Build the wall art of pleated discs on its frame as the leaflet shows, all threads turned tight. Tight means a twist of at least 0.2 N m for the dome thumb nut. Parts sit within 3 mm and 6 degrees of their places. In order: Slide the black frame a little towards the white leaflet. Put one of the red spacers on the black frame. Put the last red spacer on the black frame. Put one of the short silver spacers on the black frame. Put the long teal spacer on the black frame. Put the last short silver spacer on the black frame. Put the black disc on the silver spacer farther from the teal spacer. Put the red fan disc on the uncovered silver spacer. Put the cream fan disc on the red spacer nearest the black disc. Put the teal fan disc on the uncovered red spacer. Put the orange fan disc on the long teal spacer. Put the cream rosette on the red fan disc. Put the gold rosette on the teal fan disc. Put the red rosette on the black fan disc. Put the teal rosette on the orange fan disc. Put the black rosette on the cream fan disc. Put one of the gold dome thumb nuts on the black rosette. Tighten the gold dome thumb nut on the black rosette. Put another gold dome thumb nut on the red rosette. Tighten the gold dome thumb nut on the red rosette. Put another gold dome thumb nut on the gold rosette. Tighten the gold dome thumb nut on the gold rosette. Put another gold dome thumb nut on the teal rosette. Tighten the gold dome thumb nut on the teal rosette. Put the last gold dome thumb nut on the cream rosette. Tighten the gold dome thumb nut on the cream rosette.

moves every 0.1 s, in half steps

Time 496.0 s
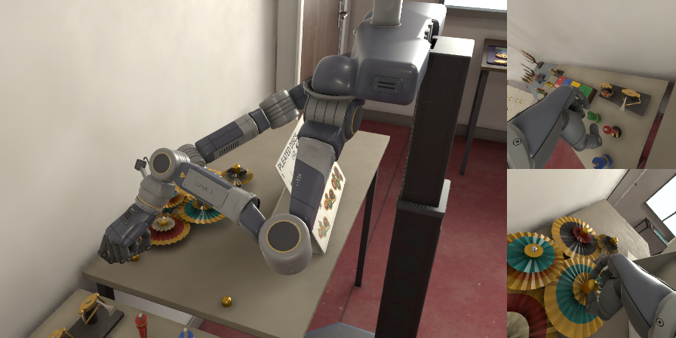C530 R462722577500600501531499595011t511529607i519564608m507545563r490542556l478541551e519650587 L430687468501600500584499555019t516477607i517429608m506457574r490460566l479461559e513651435

hold
Rt513518491r500501500
hold
Rt508513495i501487493 L503494501t500502500i500498500
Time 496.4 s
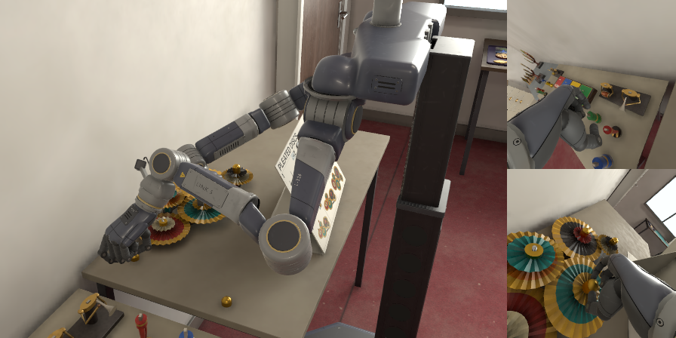C530 R462722577500600501530499595011t511528607i519564608m507545563r490543556l478541551e519651588 L430687468501600500584499555019t516477607i517429608m506457574r490460566l479461559e513651435

R506500501498504501500t503504499i500496499r500499500 L506480501500504500500
R507500500497506499500t499499500i500501500 L507464503501510502500
Rt500497500i500502500 L509460506501518502500
Rt499496501i500504500 L511464509498526501500
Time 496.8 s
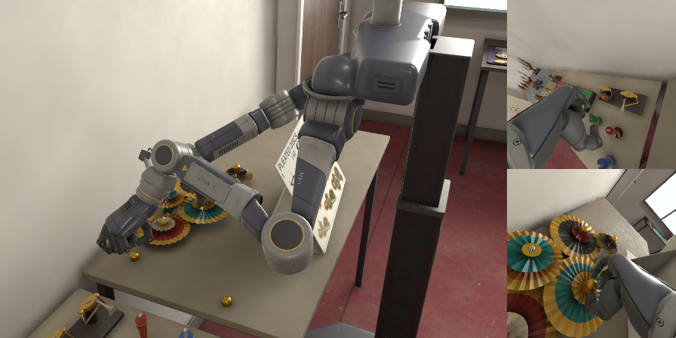C530 R462722577501600500533500595013t511527607i519566609m507545563r490542556l478541551e519651588 L431681469500600500588500548022t516479607i517427608m506457574r490460566l479461559e514649433

Rt499495500i499505500m500500501 L515472512498532501500
Rt502495500i498507499m500499505r500498503l501498502 L516480513500536500500e522484483
R501496502t504497499i498505499m500500506r500499506l500498505 L513484513500538500500
R503492501t505498499i499502499m500500506r500499505l500499504 L513488513500538500500
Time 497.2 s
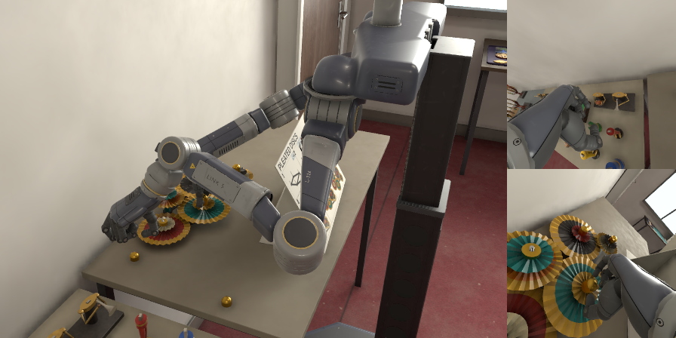C530 R462722577501600500533500594022t513521607i517573608m507544568r490541560l478539554e519650587 L433676472500600499598500520022t516479607i517427608m506457574r490460566l479461559e519645430

R503478501m500500506l500500503 L514492514502536499500
R501464509498498501500t502500500m500499505r500500502l500501503 L516494513500536500500
R493454529498492501500r500500502 L516496513501536502500
R488452554500486500500t501500500r500500502l500500502 L516498513500536500500e518492491
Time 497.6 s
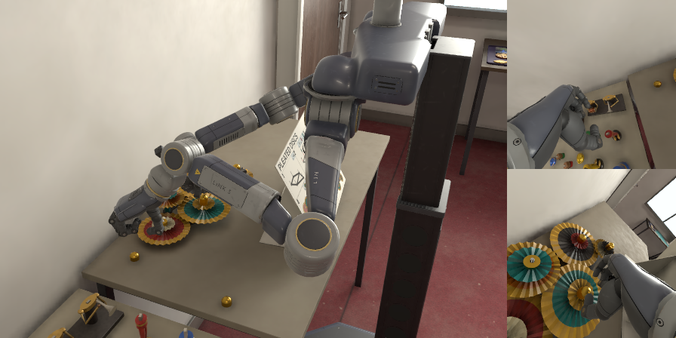C530 R461714581500600499529501596022t516521606i517573607m507543574r490540563l478540557e518650593 L436675474500600500600500492022t516479607i517427608m506457574r490460566l479461559e524645428

R483454576500478500500t501500500r500500502 L514500514500536500500e513490491
R480456590500474500500r500500502l500500501 L514500514500536500500
R482456596500472500500r500500502l501500501 L516502513500536500500
R489456596500470500500 L516502513500538500500
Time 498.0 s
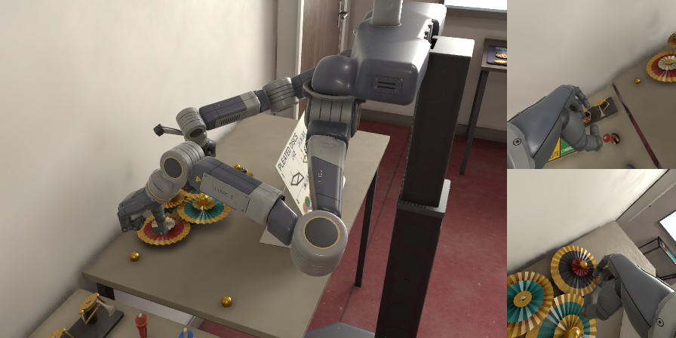C530 R456704601501600499509501600022t517521606i517573607m507543574r490540566l479540559e521649610 L439676478500600499594500465022t516479607i517427608m506457574r490460566l479461559e527643427

R499456597501470502500e528486587 L516504513502538499500
R506454597501472502500l500499501 L515504512500536500500
R515454595500472500500 L516506513500536500500
R526454593500472500500 L517506515500536500500
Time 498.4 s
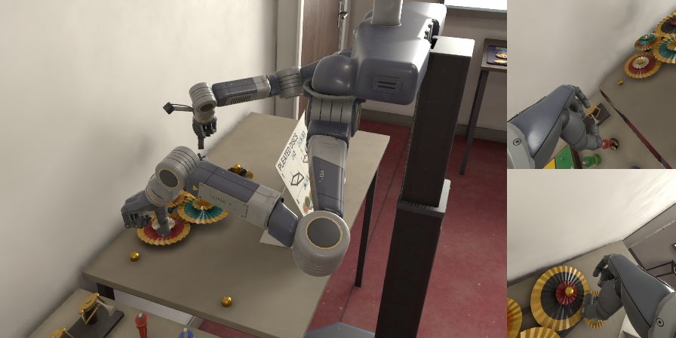C530 R458694622501600499487501599022t517521606i517573607m507543574r490540566l479539560e529646629 L442677480500600500580500440022t516479607i517427608m506457574r490460566l479461559e528643426

R537454588500472500500e564488580 L516506513500536500500
R548454583500474500500e571486575 L516508513500538500500
R559456579500478500500e578490568 L516510513500538500500
R567460573500480500500e585494559 L517510515500536500500
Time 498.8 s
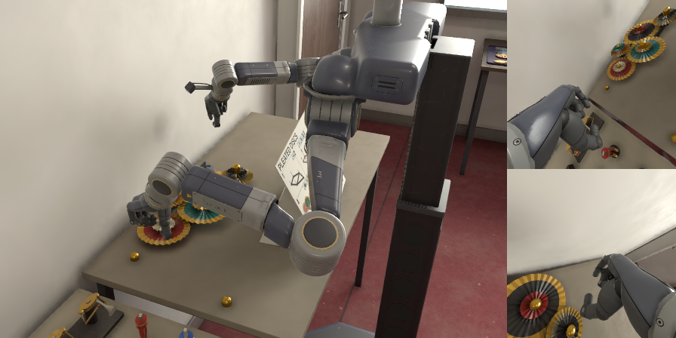C530 R467685638501600499470501595022t517521606i517573607m507543574r490540566l479539560e546644646 L444679483500600500563500422022t516479607i517427608m506457574r490460566l479461559e526644427

R573462567500484500500e588496550 L517512515500536500500
R580464563500486500500e592496542 L518512512500536500500
R585466559500490500500e597496534 L518514512500536500500
R588468554500494500500e595498524 L518514512500538500500
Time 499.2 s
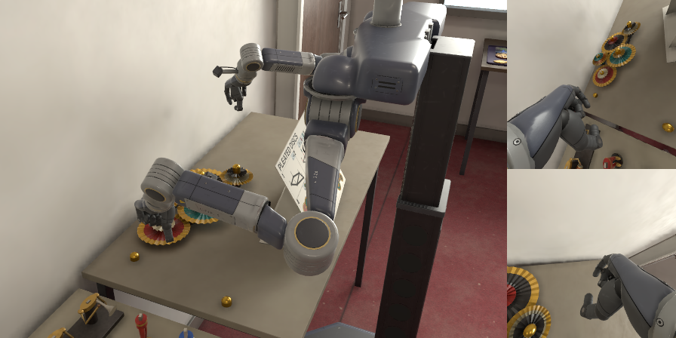C530 R484678652500600500460501592022t517521606i517573607m507543574r490540566l479539560e567643656 L448682486500600500539500408022t516479607i517427608m506457574r490460566l479461559e523645428

R591472550500496500500e595500514 L518514512500538500500
R592478549e595500507 L518516512500536500500
R593482551499504498500e594500500 L519518511500536500500
R593484551499508498500e588500492 L519518511500536500500
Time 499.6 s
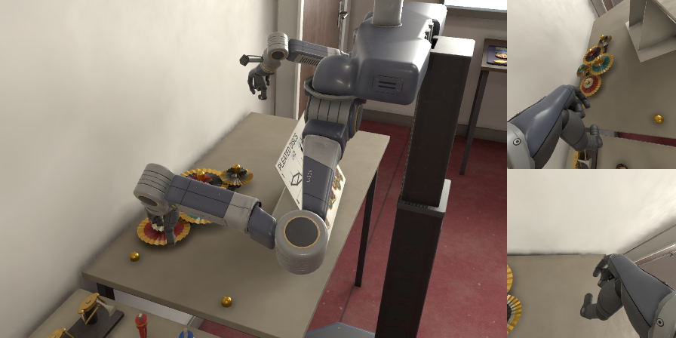C530 R506672664500600499460501592022t517521606i517573607m507543574r490540566l479539560e588644657 L452687489500600500508500400022t516479607i517427608m506457574r490460566l479461559e519645429

R590490556500512500500e584502485 L519518511500536500500
R586500561500518500500e576506481 L521520510500536500500
R577516566500524500500e559510478 L522522507500536500500
R562532569500526500500e542514477 L522524507500536500500
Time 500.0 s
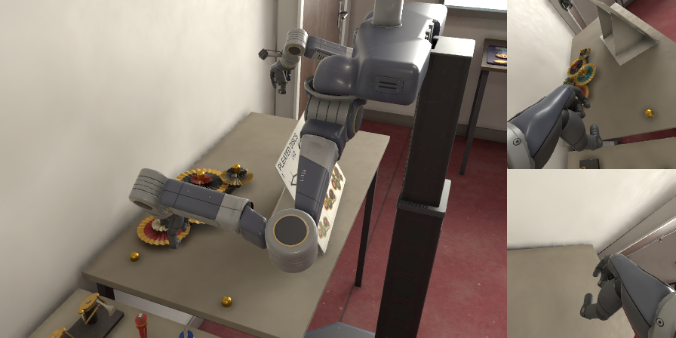C530 R524674678500600499474501597022t517521606i517573607m507543574r490540566l479539560e606645653 L456691491499600500480500402022t516479607i517427608m506457574r490460566l479461559e515646431

R542552561501524497500e523518480 L522526507500536500500
R524560547502518499500e508522483 L524526508500536500500
R510554527500512500500e503522486 L525528505499536498500
R506540508e501518490 L526530502499538498500
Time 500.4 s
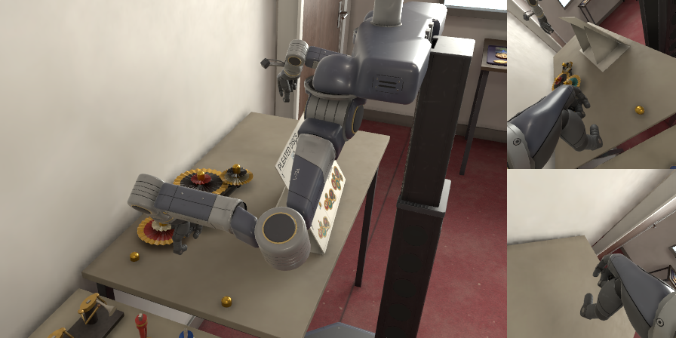C530 R528686687500600498485502599022t517521606i517573607m507543574r490540566l479539560e609649649 L461698493500600500453500412022t516479607i517427608m506457574r490460566l479461559e512646433

R503520501 L529532500500538500500
R502504499 L533534500500536500500
L534538497500536500500
L534542494500536500500e494504506
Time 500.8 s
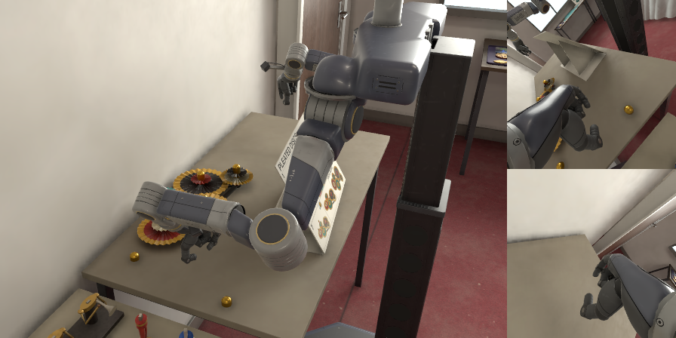C530 R529687687500600499486501599022t517521606i517573607m507543574r490540566l479539560e609651648 L468706492500600500430500428022t516479607i517427608m506457574r490460566l479461559e510648435

L539546491500536500500e499504503
R502500499 L542550484500536500500e506508501
L546552479500532500500e512510500
L545550477500528500500
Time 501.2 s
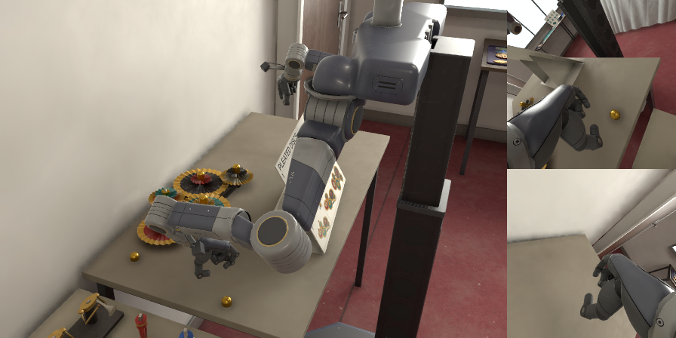C530 R528687687501600499485501599022t517521606i517573607m507543574r490540566l479539560e609651648 L477717489500600500414500449022t516479607i517427608m506457574r490460566l479461559e511650435

L538540477500522500500
L527528482500514500500
L515514490500506500500
L505504497
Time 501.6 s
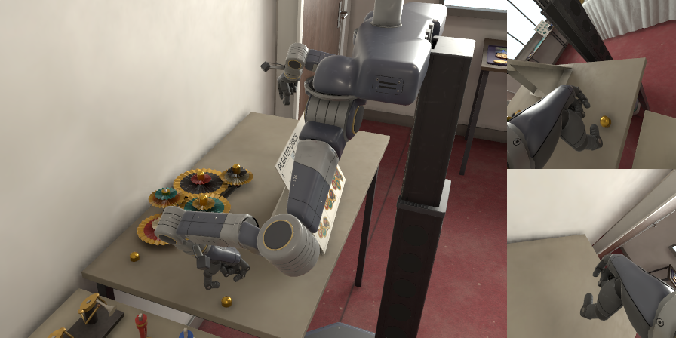C530 R529687687500600499485501599022t517521606i517573607m507543574r490540566l479539560e609651648 L482723486500600500410500457022t516479607i517427608m506457574r490460566l479461559e514651435

hold
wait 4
R502498496
hold
hold
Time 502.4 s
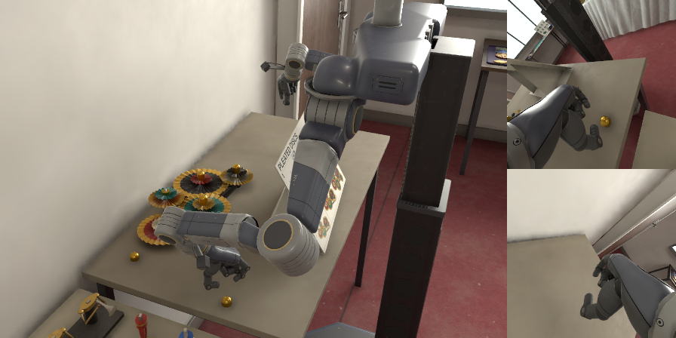C530 R529687687500600499485501599022t517521606i517573607m507543574r490540566l479539560e609651648 L482723486500600500410500457022t516479607i517427608m506457574r490460566l479461559e514651435

L502502499
L502512499
L502526499
L499544498
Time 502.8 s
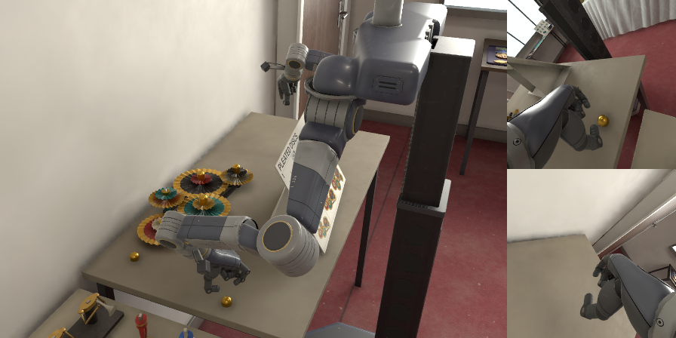C530 R529687687500600499485501599022t517521606i517573607m507543574r490540566l479539560e609651648 L482726486500600500410500457022t516479607i517427608m506457574r490460566l479461559e514652436

L499554498
L500546500
L502534499
L502524499
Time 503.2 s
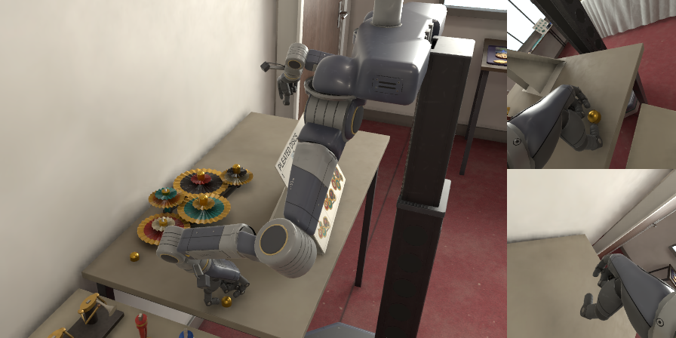C530 R528687687501600499485501599022t517521606i517573607m507543574r490540566l479539560e609651648 L481736486500600500410500457022t516479607i517427608m506457574r490460566l479461559e513656439

L502514499
L502506499
hold
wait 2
Lt501491500i501509500
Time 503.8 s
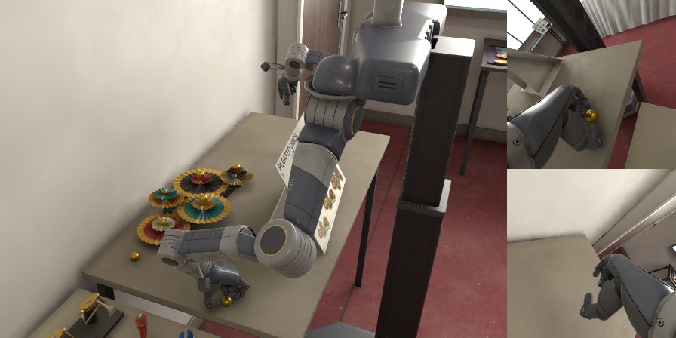C530 R529687687500600499485501599022t517521606i517573607m507543574r490540566l479539560e609651648 L481738486500600500410500457022t516479607i517427608m506457574r490460566l479461559e513657440

Lt501488500i501513500
Li501513500
Lt500497500i500501499
Lt500502498i501503497m500500499r500500499l500500499
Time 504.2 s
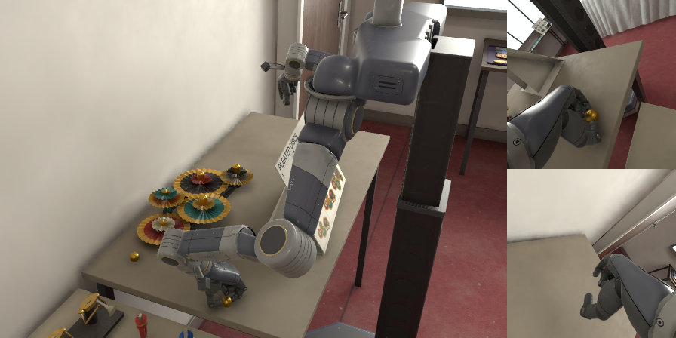C530 R529687687500600499485501599022t517521606i517573607m507543574r490540566l479539560e609651648 L482738486500600500410500457011t517472608i517435610m506457574r490460566l479461559e513657440

Lt500499497i501506495m500500497r500500497l501500498
Lt501496497i502508496l501499497
Lm500500497r500500497
Lt500493497i501509497m500500497r500500497l501500497
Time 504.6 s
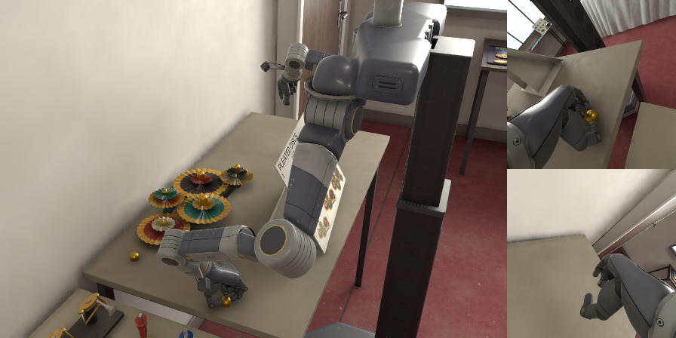C530 R528687687501600499485501599022t517521606i517573607m507543574r490540566l479539560e609651648 L481738486500600500410500457011t518473606i518436608m506457571r490460563l479460557e513657440

Li501509497m500500497r500500497l500500498
Lm500500497r500500497l500500498
Li502510496m500500497r500500497l500500498
hold
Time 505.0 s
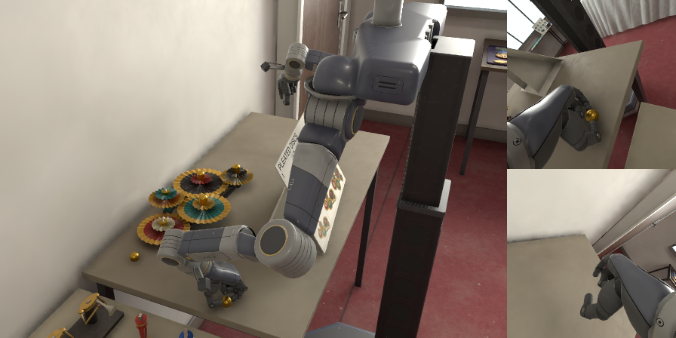C530 R529687687500600499485501599022t517521606i517573607m507543574r490540566l479539560e609651648 L481738486500600500410500457011t517472606i518436609m506457567r490460559l479461554e513657440

L501490502m500500497r500499498l500499498e493490497
L499474506500498500500
L492464520500490500500
L480464539500480500500m500499499r499499499l500499499
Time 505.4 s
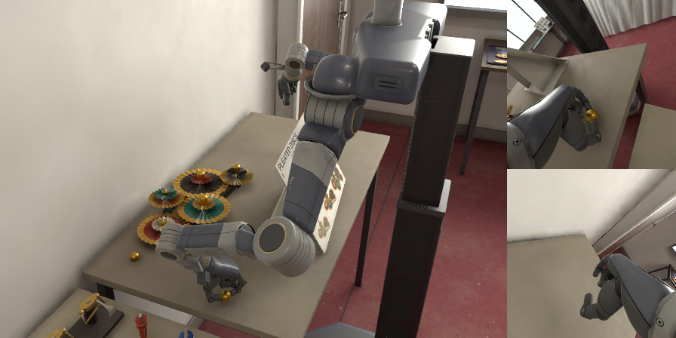C530 R528687687500600499485501599022t517521606i517573607m507543574r490540566l479539560e609651648 L480733488500600500411500454011t517472607i518436609m506457564r490459557l478460552e513655439

L471468558500470500500
L467472570500464500500
L466474572500462500500t500495497m500499499r500499499l500499499
L465476574501462502500e478510522
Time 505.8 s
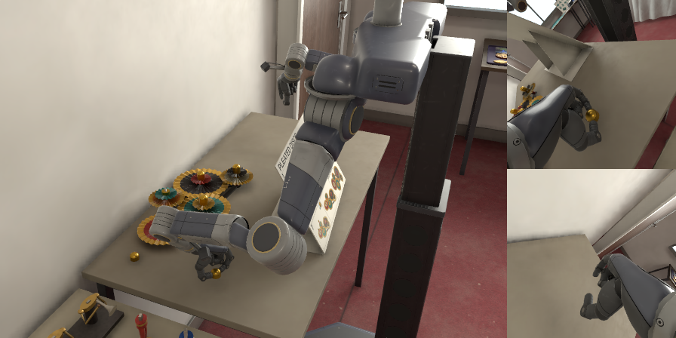C530 R528687687501600499486501599022t517521606i517573607m507543574r490540566l479539560e609651648 L474728500500600500424500436011t517472607i518436609m506456563r490458557l478459551e509658443

L465478574501462502500e477508523
L465478574501462502500e478508524
L465480574501462502500
L465480574500464500500
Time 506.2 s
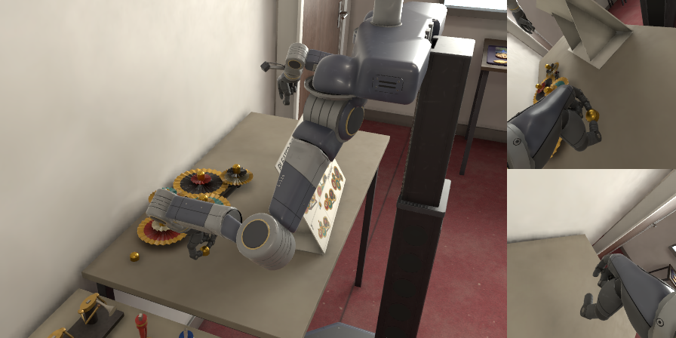C530 R529687687500600499485501599022t517521606i517573607m507543574r490540566l479539560e609651648 L465722519500600500448500414012t518472607i518436609m506455563r490458556l478458551e504660448

R502500499 L465480574500462500500
L465482574501462502500
L466482572501462502500
L465482571501462502500e469498530
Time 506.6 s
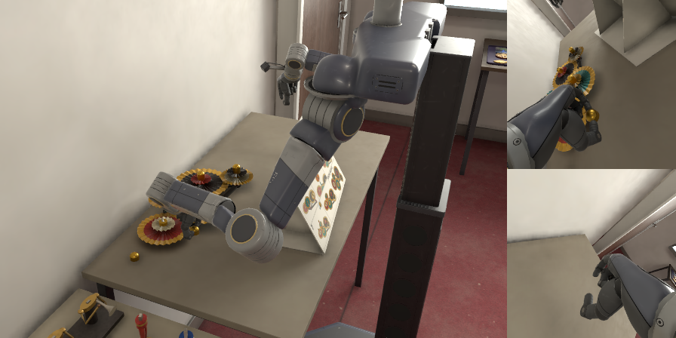C530 R528687687501600499485501599022t517521606i517573607m507543574r490540566l479539560e609651648 L457718536501600499475500403012t518472607i518436609m506455563r490458556l478458551e498661455

L464482572501462502500e466494532
L464482572501462502500e467496536
L464484572501462502500e467494541
L464486572501462502500
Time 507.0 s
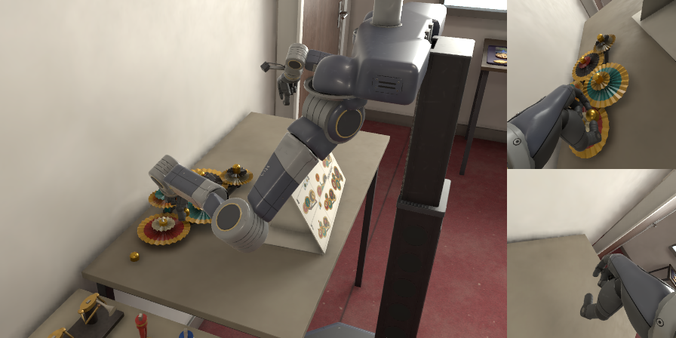C530 R529687687501600499486501599022t517521606i517573607m507543574r490540566l479539560e609651648 L448715552501600500503500400012t518472607i518436609m506455563r490458556l478458551e491660463

L464486572501462502500
L465486571498462501500
L465486571498462501500
L464488572501462502500
